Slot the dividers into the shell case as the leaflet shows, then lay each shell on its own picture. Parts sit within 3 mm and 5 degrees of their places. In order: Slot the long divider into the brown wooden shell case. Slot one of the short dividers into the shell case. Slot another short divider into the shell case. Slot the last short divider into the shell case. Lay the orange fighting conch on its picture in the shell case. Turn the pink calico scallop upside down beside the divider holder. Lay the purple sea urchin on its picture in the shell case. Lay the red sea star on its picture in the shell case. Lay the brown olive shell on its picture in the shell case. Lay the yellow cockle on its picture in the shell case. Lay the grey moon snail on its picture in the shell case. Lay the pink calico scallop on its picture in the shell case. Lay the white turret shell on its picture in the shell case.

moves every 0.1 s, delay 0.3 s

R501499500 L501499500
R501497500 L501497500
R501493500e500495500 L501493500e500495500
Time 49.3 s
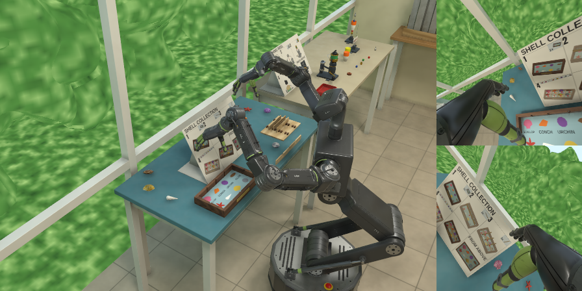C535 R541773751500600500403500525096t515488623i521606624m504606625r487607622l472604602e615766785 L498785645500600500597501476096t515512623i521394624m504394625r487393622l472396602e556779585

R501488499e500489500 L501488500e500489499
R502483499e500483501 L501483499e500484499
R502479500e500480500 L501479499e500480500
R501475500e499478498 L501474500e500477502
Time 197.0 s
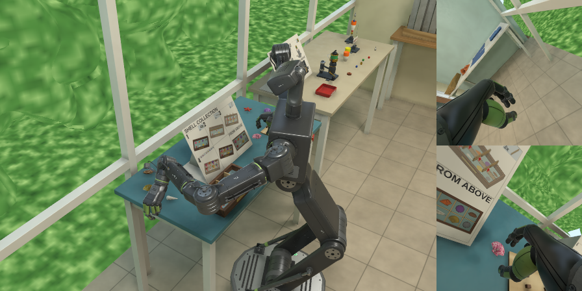C535 R567834759488598514434482573050t515514625i523578625m506579625r490541566l479539560e584723762 L438825580508599487556506583013t515467625i524439626m506439626r490459566l478461559e496774547

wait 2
R500497506499495500500
R499495515499488500500e489486492
R498492526499479499500e487482489
R498491534498472497500e490483489
R498489539498468497500e493489492
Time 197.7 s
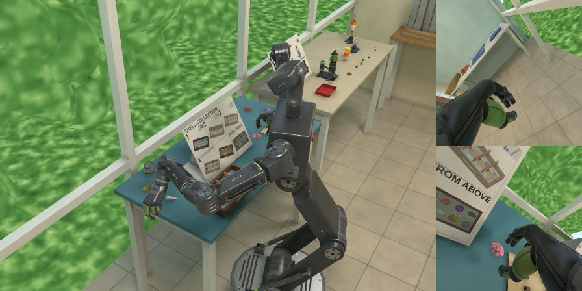C535 R566833762487598512430482569050t515514625i523578625m506579625r490541566l479539560e583721761 L438825580508599487556506583013t515467625i524439626m506439626r490459566l478461559e496774547

R499488541498466497500e492498497
R499488541499465496500e490506502
R497488541500465496500e490514506
R496489540500466496500e492520509
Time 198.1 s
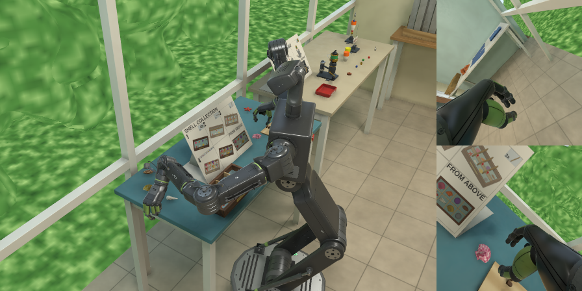C535 R565829777487599504407487534050t515514625i523578625m506579625r490541566l479539560e579715757 L438825580508599487556506583013t515467625i524439626m506439626r490459566l478461559e496774547

R497489539501466496500e494526512
R497488539501466497500e498530513
R497489537501467497500e506534515
R498491530502474498500e512529513
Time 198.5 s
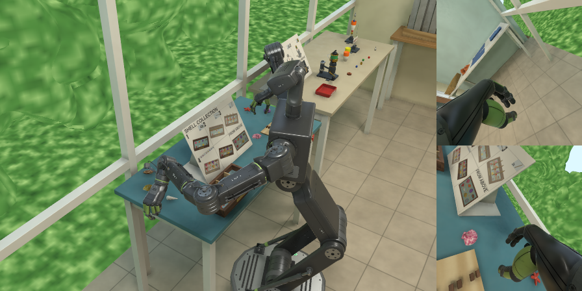C535 R564825794494600498402493482050t515514625i523578625m506579625r490541566l479539560e575721759 L438825581508599487556506583013t515467625i524439626m506439626r490459566l478461559e496774547

R499492522502481498500e513523509
R499494513502488499500e510516506
R500495507502494500500e507509504
hold
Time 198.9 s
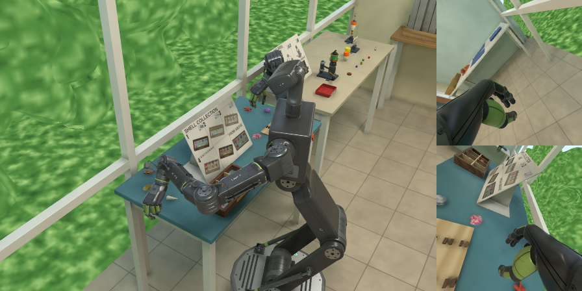C535 R563821809499600498419498441050t515514625i523578625m506579625r490541566l479539560e577734765 L438825581508599487556507583013t515467625i524439626m506439626r490459566l478461559e496774547

hold
R501499499500500500500
hold
hold
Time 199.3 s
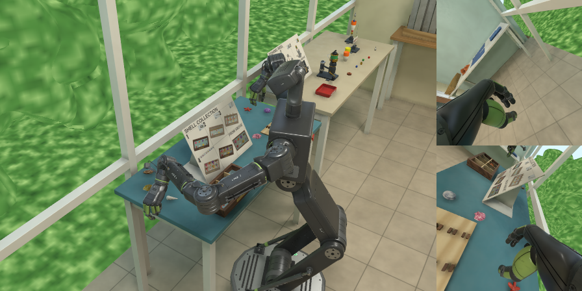C535 R563820812500600500425500434050t515514625i523578625m506579625r490541566l479539560e580738767 L438825580507599487556507583013t515467625i524439626m506439626r490459566l478461559e496774547

B500499500
B497492500
B493479500
B488466500
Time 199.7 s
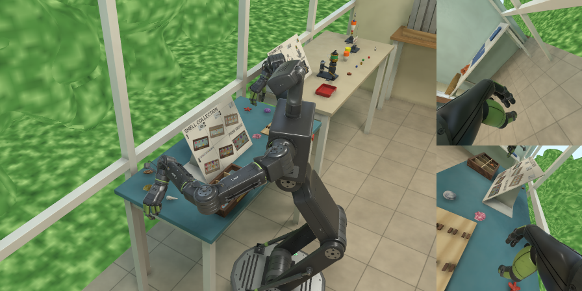C535 R563820813500600499425500434050t515514625i523578625m506579625r490541566l479539560e580739767 L438825581508599487556507583013t515467625i524439626m506439626r490459566l478461559e496774547

B485457500
B484455500
B486460500
B490470500
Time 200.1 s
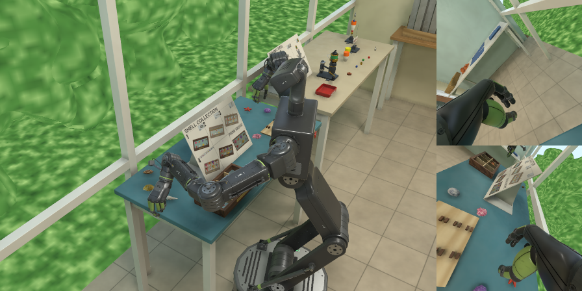C535 R569819821500600500425500434050t515514625i523578625m506579625r490541566l479539560e585739774 L443826589508599488556506583013t515467625i524439626m506439626r490459566l478461559e500774554

L497503493 B495484500
hold
hold
hold
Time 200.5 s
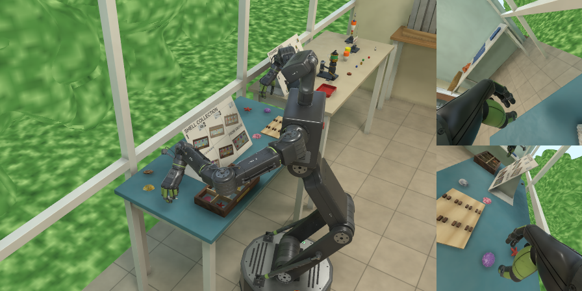C535 R579821837500600499425499434050t515514625i523578625m506579625r490541566l479539560e595738789 L454824605507599487556507583013t515467625i524439626m506439626r490459566l478461559e510774570

hold
hold
hold
hold
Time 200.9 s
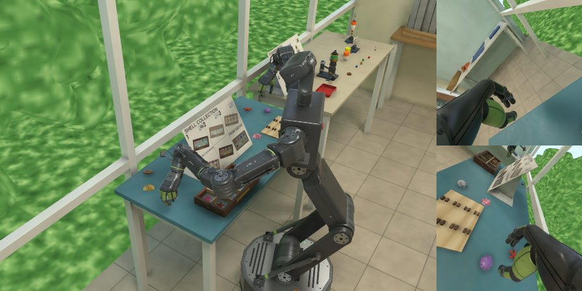C535 R577819835500600500425500434050t515514625i523578625m506579625r490541566l479539560e595738790 L452826603508599488556506583013t515467625i524439626m506439626r490459566l478461559e511774570

R499497497
hold
hold
Re505501501
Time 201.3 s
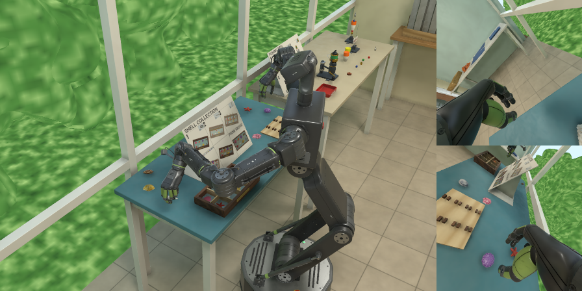C535 R579820836500600499425499434050t515514625i523578625m506579625r490541566l479539560e595739790 L453825605507599487556507583013t515467625i524439626m506439626r490459566l478461559e511774571

Re514500502
Re519499502
Re520501503
Re518502502
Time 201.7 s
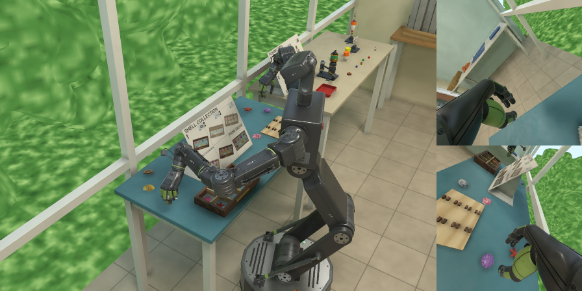C535 R578820836500600499425500434050t515514625i523578625m506579625r490541566l479539560e596738790 L453825604508599487556507583013t515467625i524439626m506439626r490459566l478461559e511774571

R500499498e518504502
Re519506502
Re519508502
Re519509501
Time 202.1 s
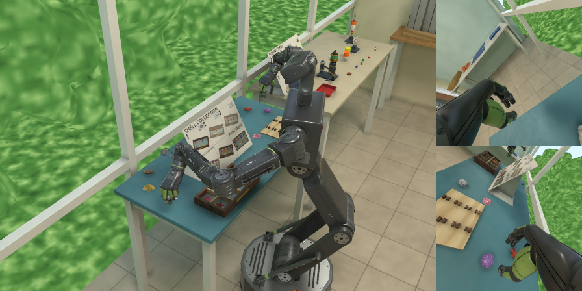C535 R578820836500600500425500434050t515514625i523578625m506579625r490541566l479539560e605738791 L453825604508599487556507583013t515467625i524439626m506439626r490459566l478461559e511774571

Re517510501
Re515510500
R500499498e512511501
Re511512501
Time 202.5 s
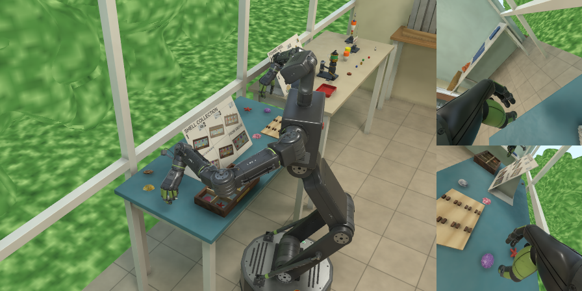C535 R578820836500600500425500434050t515514625i523578625m506579625r490541566l479539560e613741791 L453825604508599487556506583013t515467625i524439626m506439626r490459566l478461559e511774571

Re511512500
R500498498e509512501
Re507509500
hold
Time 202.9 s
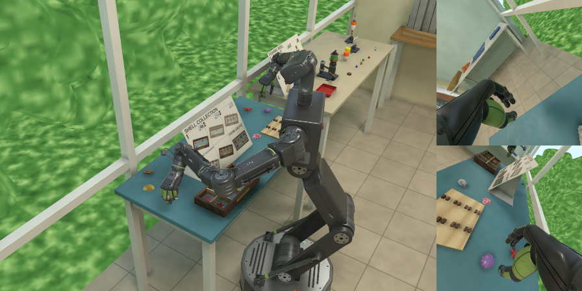C535 R578820836500600500425500434050t515514625i523578625m506579625r490541566l479539560e619746791 L453825604508599487556506583013t515467625i524439626m506439626r490459566l478461559e511774571

hold
R501499498499500500500
hold
hold
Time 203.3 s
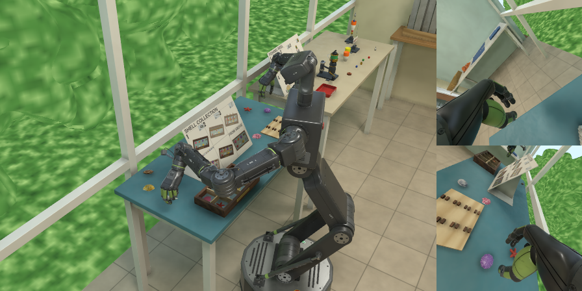C535 R578820836500600500425500434050t515514625i523578625m506579625r490541566l479539560e622749791 L453825604507599487556507583013t515467625i524439626m506439626r490459566l478461559e511774571

hold
Rt500497500i499504501m499495498
Rt500489501i497513502m499479487
Rt501480500i495519501m499467468
Rt500477498i494520498m500472458
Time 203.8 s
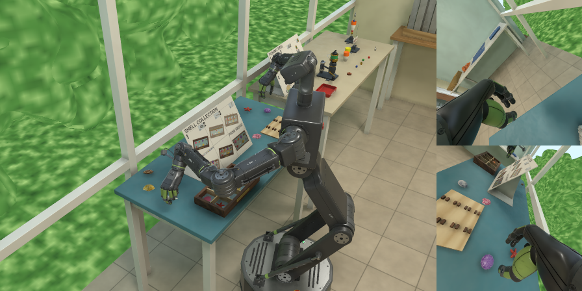C535 R578820836500600499425499434050t515514625i523579625m506579625r490541566l479539560e622750791 L453825604508599487556507583013t515467625i524439626m506439626r490459566l478461559e511774571

Ri494514497m501485467
Rm501497480
Rt500497499m501499492
Rm500500496
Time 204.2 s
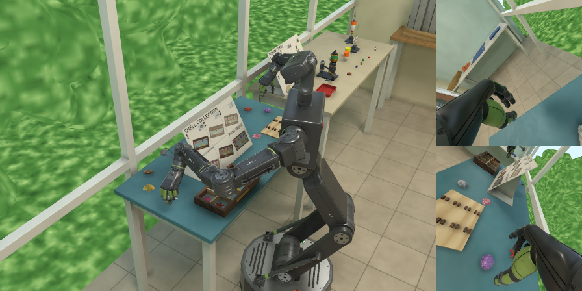C535 R578820836500600499425499434065t515493624i518600626m505545588r490541566l479539560e622750791 L453825604508599487556507583013t515467625i524439626m506439626r490459566l478461559e511774571

hold
hold
R499499497500499500500
R496500496500498501500
R494500495500496501500
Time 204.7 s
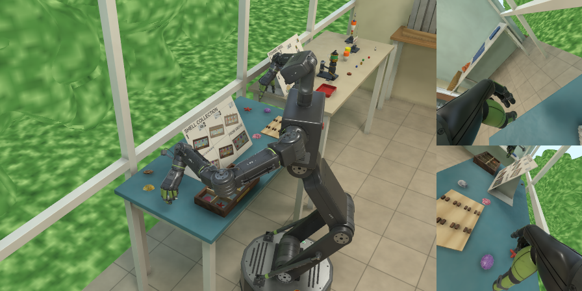C535 R578820836500600499425499434071t515488623i515603624m506543575r490541566l479539560e622750791 L453825604508599487556507583013t515467625i524439626m506439626r490459566l478461559e511774571

R492500494500495501500
R491501493500495501500
R490502492499494501500
R490501493500494501500
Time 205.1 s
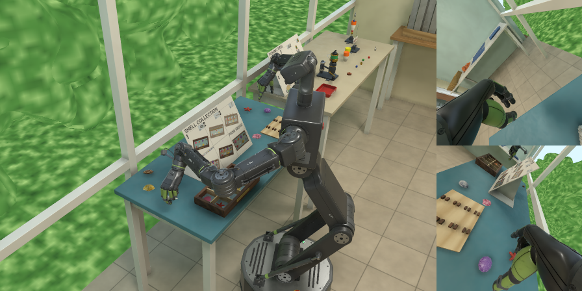C535 R576821835499600499427499431071t515488623i515603624m506543575r490541566l479539560e622751791 L453825604508599487556507583013t515467625i524439626m506439626r490459566l478461559e511774571

R492501494500495501500
R494501495500495501500e497518499
R496501497501496501500e499521499 L501499499
R500502498501498500500e501522498
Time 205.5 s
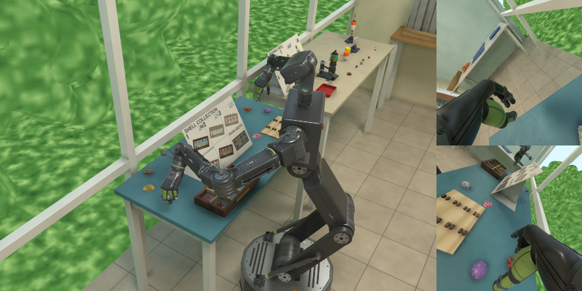C535 R571822833498600499434498425071t515488623i515603624m506543575r490541566l479539560e621757792 L453825604508599487556507583013t515467625i524439626m506439626r490459566l478461559e511774571

R504501499e501520498
R506501500501500500500e502519497
R508501502501501500500e502517496
R511502502501503500500e504518496
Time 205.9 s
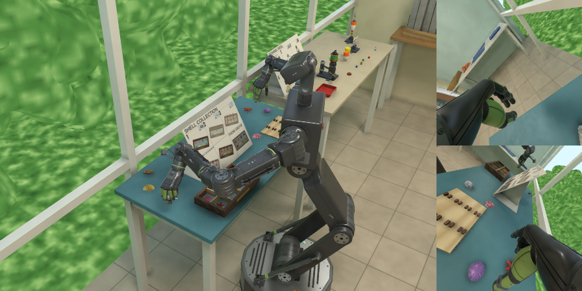C535 R570823832497600499437498422071t515488623i515604624m506543575r490541566l479539560e620765791 L453825604507599487556507583013t515467625i524439626m506439626r490459566l478461559e511774571

R513502502501504499500e504516497
R514502502500504499500e503513496
R513502502500503499500e501511497
R512502501500503499500e503509497
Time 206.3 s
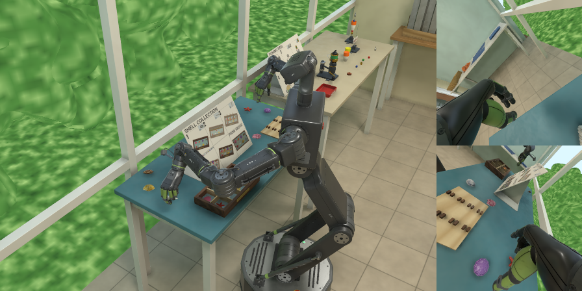C535 R574825834498600500435499424071t515488623i515604624m506543575r490541566l479539560e622773790 L453825604508599487556506583013t515467625i524439626m506439626r490459566l478461559e511774571

R510501500500503499500e503507497
R508500500500502499500e501504498
hold
R502499499
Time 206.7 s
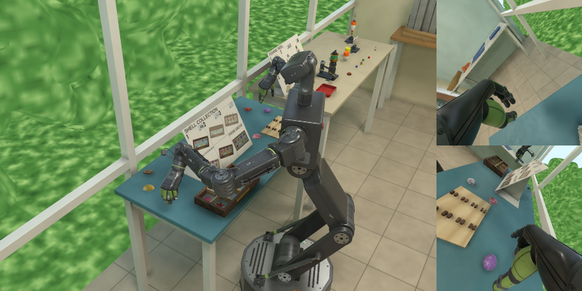C535 R579826835499600500431499428071t515488623i515604624m506543575r490541566l479539560e623778788 L453825604508599487556506583013t515467625i524439626m506439626r490459566l478461559e511774571

hold
hold
hold
R501500498t500508502i500496501
R501501498t500517502i500488501
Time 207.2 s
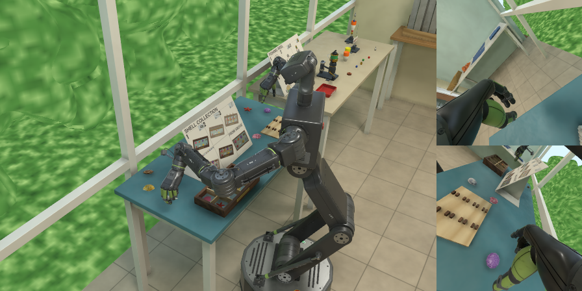C535 R581827835500600500430500429071t515488623i515604624m506543575r490541566l479539560e624779788 L453825604508599487556507583013t515467625i524439626m506439626r490459566l478461559e511774571

R501502498t500516501i500488500
R501503499t500512500i500492499
R501505499t500510499i500491499
R500505498t500506500i500494500m500500499
R500505498t501519498i501480499m500500497r500500498l500500498
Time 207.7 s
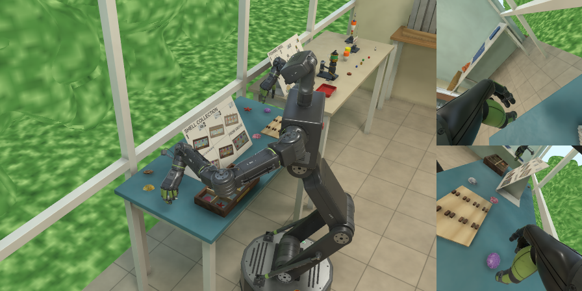C535 R581828835500600500430500428049t515504625i515591626m506543575r490541566l479539560e624779788 L453825604508599487556507583013t515467625i524439626m506439626r490459566l478461559e511774571

R501505499501501500500t500505500i500495500m500500499r499500500l500500499
R501504499t501519497i501481497m500500498r500500498l500500498
R501503498t500493501i500506501m500500502r500500501l500500501
R501503498i500506501
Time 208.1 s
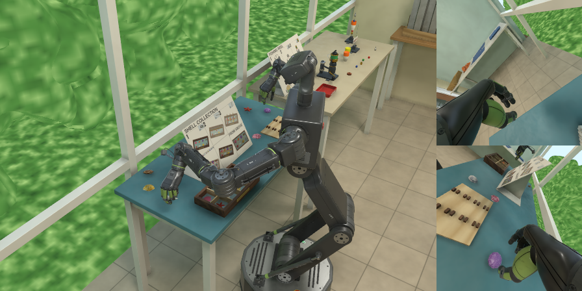C535 R580831835500600500430500429028t515517624i515577625m506543573r490541565l479539559e623780788 L453825604508599487556507583013t515467625i524439626m506439626r490459566l478461559e511774571

R501502498
R501501499
R501501499t500499500
hold
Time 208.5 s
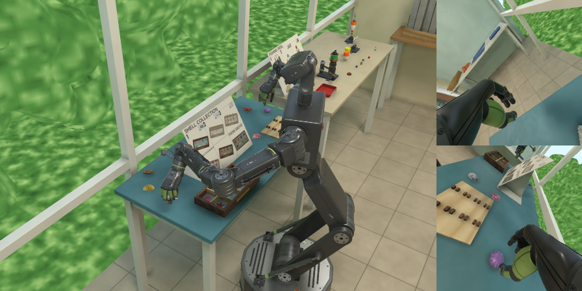C535 R581833835500600500430500429031t515515624i515579626m506543574r490540566l478539559e623781787 L453825604508599487556507583013t515467625i524439626m506439626r490459566l478461559e511774571

R500500498
R500500498
R501500499
R501499499
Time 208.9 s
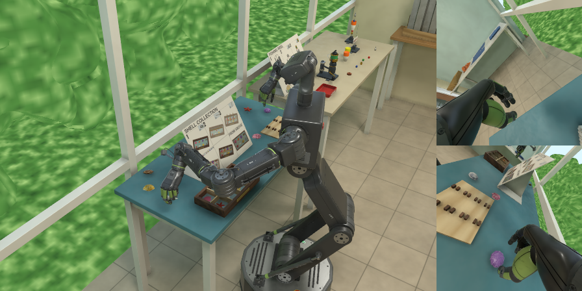C535 R581834835500600500429500429034t515513624i515580626m506543575r490541566l478539560e623782787 L453825604508599487556507583013t515467625i524439626m506439626r490459566l478461559e511774571

hold
hold
R501507499500499500500
R500516500
R500521501
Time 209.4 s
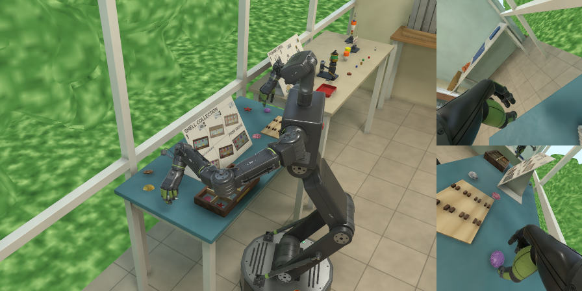C535 R581834835500600500429500429034t515513624i515580626m506543575r490541566l478539560e623782787 L453825604508599487556507583013t515467625i524439626m506439626r490459566l478461559e511774571

R500522501500499500500
R500516500
R500508499
R502503498
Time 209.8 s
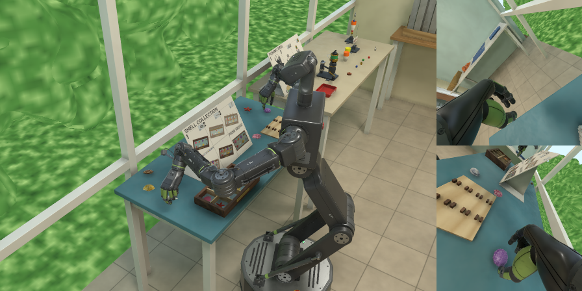C535 R580841836500600500430500428034t515513624i515580626m506543575r490541566l478539560e619783787 L453825604508599487556507583013t515467625i524439626m506439626r490459566l478461559e511774571

hold
hold
hold
R500498499
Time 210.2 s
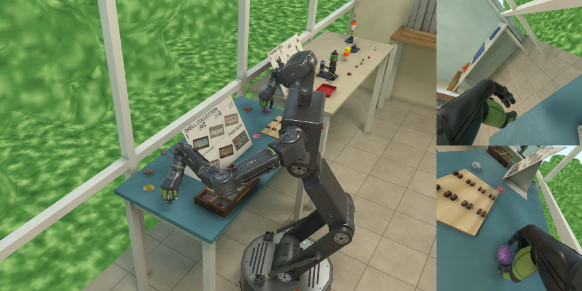C535 R580846836500600500431500428034t515513624i515580626m506543575r490541566l478539560e616785787 L453825604508599487556507583013t515467625i524439626m506439626r490459566l478461559e511774571

R500499499
R501500499
R501501498
R501501498
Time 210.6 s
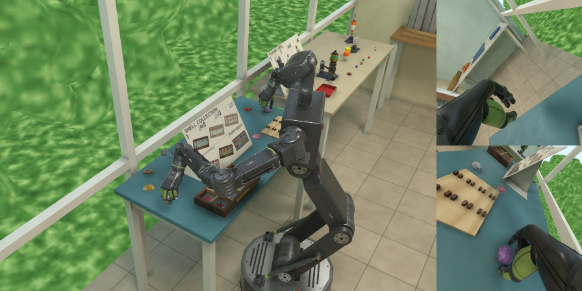C535 R580846836500600500431500428034t515513624i515580626m506543575r490541566l478539560e616785787 L453825604508599487556507583013t515467625i524439626m506439626r490459566l478461559e511774571

R501501499
R501501499
hold
R501499499
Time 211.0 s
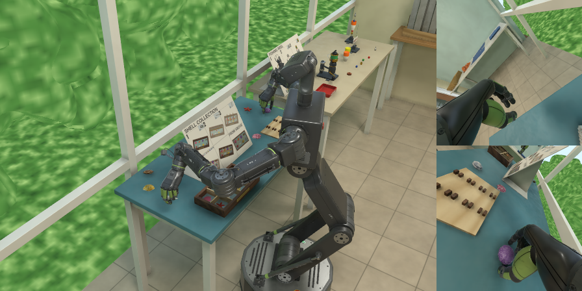C535 R580847836500600500431500428034t515513624i515580626m506543575r490541566l478539560e615785787 L453825604508599487556507583013t515467625i524439626m506439626r490459566l478461559e511774571

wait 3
Ri499500499
hold
Rt500505500i500495500
R500498498i500495500
R500497498
Rt500504500i500495500
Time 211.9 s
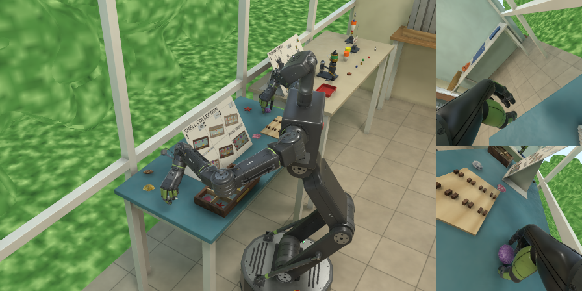C535 R581847836500600500431500428034t515513624i514581625m506543575r490541566l478539560e615785787 L453825604508599487556507583013t515467625i524439626m506439626r490459566l478461559e511774571

Rt500504500
Rt500504500i500496500
Rt500504500i500495500
Rt500503500i501497500m500500499
